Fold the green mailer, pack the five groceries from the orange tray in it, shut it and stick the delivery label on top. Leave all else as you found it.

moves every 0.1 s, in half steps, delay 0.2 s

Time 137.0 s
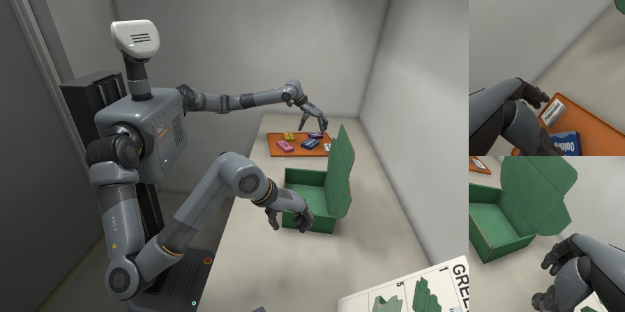C532 R531622362509600502597491523040t517519624i526575624m506575624r485575621e437634334 L591632519506600503405505530092t517508623i529399625m506399625r483399621e481609547

L555508601497450504500
L546524586497460504500
L533550562498472502500
L519548535500482500500
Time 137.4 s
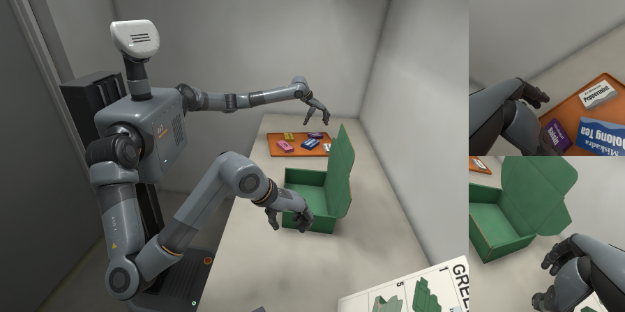C532 R530622362508600502597491523040t517519624i526575624m506575624r485575621e437634334 L602634542501600500400501494092t517508623i529399625m506399625r483399621e489606542

L508524511
hold
hold
hold
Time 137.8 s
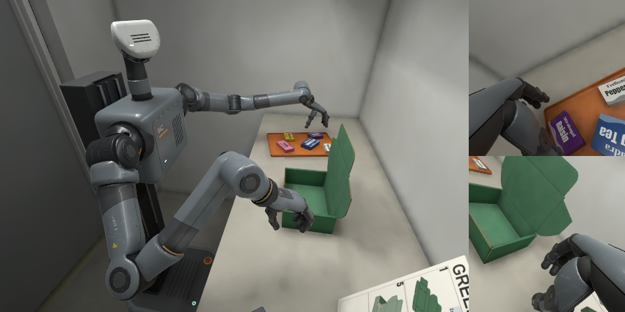C532 R531622362508600502597491523040t517519624i526575624m506575624r485575621e437634334 L606641548500600499402500483092t517508623i529399625m506399625r483399621e493606538

hold
L502528498519498505500t500497500i500501500m500503500r500503500
L503554494537496508500t500496500i500503500m500504500r500504500
L503562492539498508500i500502499
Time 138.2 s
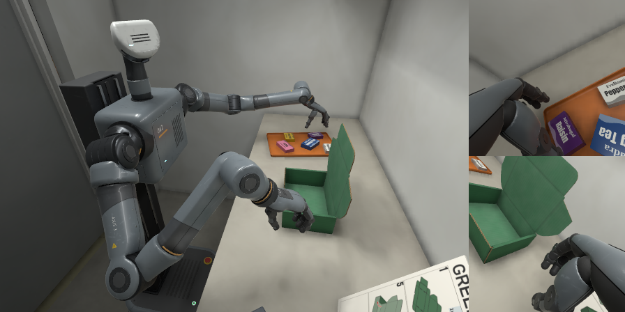C532 R531622362508600502597491523040t517519624i526575624m506575624r485575621e437634334 L606641549500600502402500483092t517508624i529399625m506399625r483399621e493606538

L503554494534498505500i500499499
L502542498520498503500i500497498
L500530500i500496498
L498516500t500498500i501493498r500503500
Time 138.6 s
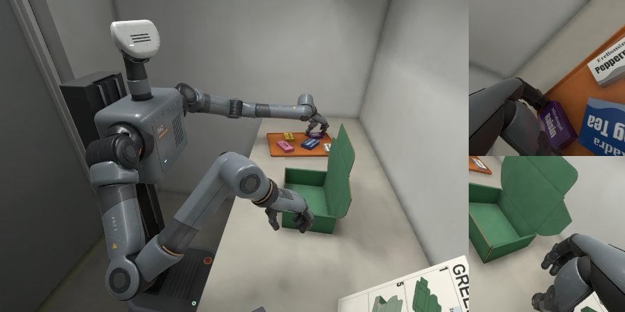C532 R531622361508600502597491523040t517519624i526575624m506575624r485575621e437634334 L606654548494596528402500481083t517504624i528406627m506403625r483403621e495610533

Lt500493501i501496499m500502500r500501500
Lt500491501i500498500r500502500
Lt500491501i500501500m500503500r500502500
Lt500501499i500497498
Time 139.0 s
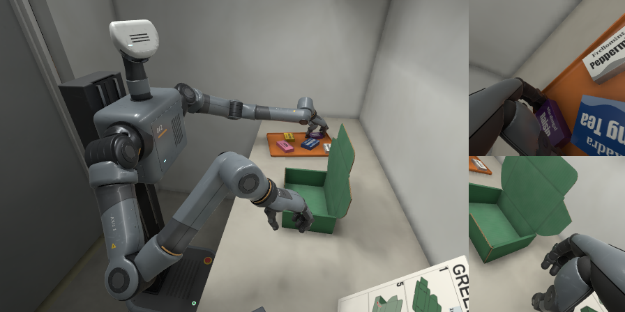C532 R530622362509600502597491523040t517519624i526575624m506575624r485575621e437634334 L606656548495596529402501480080t517500624i528404626m506404625r483404621e495611532

L500504502t500498499i500502498m500507500r501507500
L500502502t500493499i499508499m500512500r501511500
L500500502t500490500i499511500m500512500r501511500
Lt500501500i499514501m500499500r501510500
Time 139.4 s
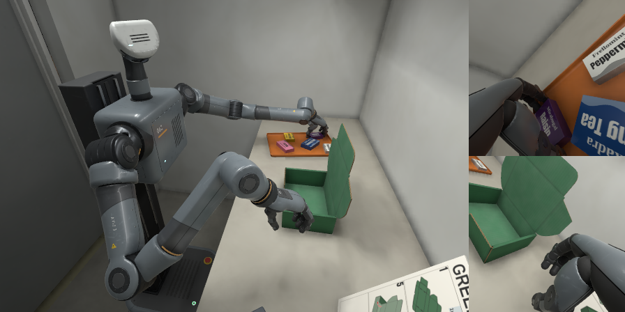C532 R530622362508600502597491523040t517519624i526575624m506575624r485575621e437634334 L606656548495596529402501480073t517495624i528402624m506409625r484409621e495611532

Li499513500r500505500
L498494500i499512500r500503500
L495460491500502502500t500495500i500499500m500501499r500496500
L489424478t501487500i500499500m500503499
